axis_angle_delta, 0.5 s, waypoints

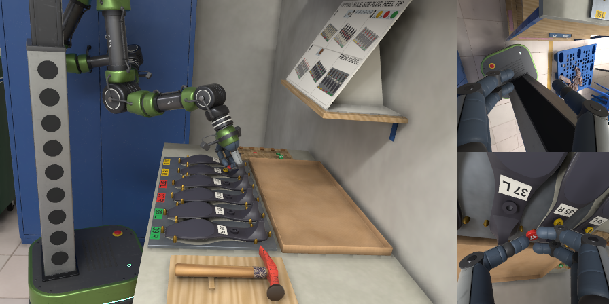R 379 -552 863, 31 19 -93, -13 98 15, 6, tips 0 -13 129, 12 14 131, -12 6 130. L 197 26 932, -3 -42 -91, -43 -81 39, 58, tips 0 39 146, 12 -37 147, -12 -37 147. Base. Camera -158 -1576 1321, 43 84 -33, 90 -42 9

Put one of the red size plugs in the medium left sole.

right position: -2.0 -2.8 -2.6; rotation: -0.16 0.11 -0.98 5.6; gripper: 0.3; thumb: 0.0 0.1 -0.1; index: 0.0 -0.4 -0.2; middle: 0.0 0.1 0.0
left position: 0.0 0.0 0.0; gripper: 5.8; thumb: 0.0 0.0 0.0; index: 0.0 -0.1 0.0; middle: 0.0 0.0 0.0
base: 0.0 0.0 0.0
